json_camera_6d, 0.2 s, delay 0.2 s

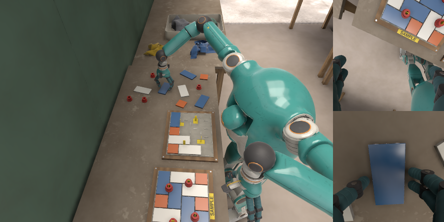R -12 -166 1511, 7 70 71, 92 22 -32, 61, tips 0 -39 145, 12 39 147, -12 39 147. L 236 272 709, 5 69 72, -29 -68 68, 126, tips 0 75 145, 12 -74 147, -12 -74 147. Base. Camera 995, -5 -69 -72
{"right": {"position": [-0.012, -0.166, 1.511], "rotation": [0.380, -0.676, 0.631, 0.922, 0.223, -0.317], "gripper": 0.061, "thumb": [0.000, -0.039, 0.145], "index": [0.012, 0.039, 0.147], "middle": [-0.012, 0.039, 0.147]}, "left": {"position": [0.236, 0.272, 0.709], "rotation": [-0.956, 0.243, -0.163, -0.288, -0.679, 0.675], "gripper": 0.126, "thumb": [0.000, 0.075, 0.145], "index": [0.012, -0.074, 0.147], "middle": [-0.012, -0.074, 0.147]}, "base": [0.000, 0.000, 0.000]}

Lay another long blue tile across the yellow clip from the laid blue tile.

{"right": {"position": [-0.012, -0.160, 1.518], "rotation": [0.380, -0.676, 0.631, 0.922, 0.224, -0.315], "gripper": 0.064, "thumb": [0.000, -0.041, 0.145], "index": [0.012, 0.040, 0.146], "middle": [-0.012, 0.039, 0.147]}, "left": {"position": [0.236, 0.272, 0.708], "rotation": [-0.956, 0.243, -0.163, -0.288, -0.679, 0.675], "gripper": 0.126, "thumb": [0.000, 0.075, 0.145], "index": [0.012, -0.074, 0.147], "middle": [-0.012, -0.074, 0.147]}, "base": [0.000, 0.000, 0.000]}
